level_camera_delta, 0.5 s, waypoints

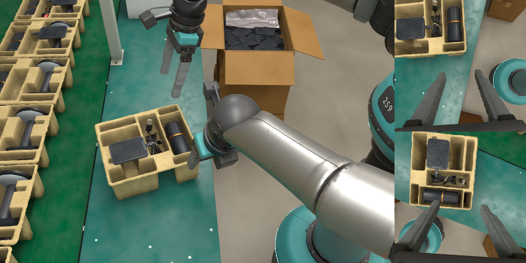R -60 556 634, -25 97 -9, -34 0 94, 74. L 20 586 435, -15 91 38, 93 1 36, 52. Camera 759, 0 76 65, 100 0 0

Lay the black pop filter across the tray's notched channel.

done
